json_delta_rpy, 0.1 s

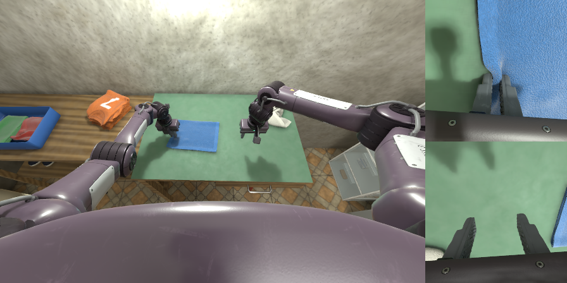R 523 -174 132, 12 0 -99, 1 100 0, 52. L 599 219 17, -1 -11 -99, -8 -99 11, 9. Base. Head 0 60. Camera 123 0 778, 50 0 -87, 0 -100 0

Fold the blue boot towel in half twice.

{"left": {"grip": 0.04}}
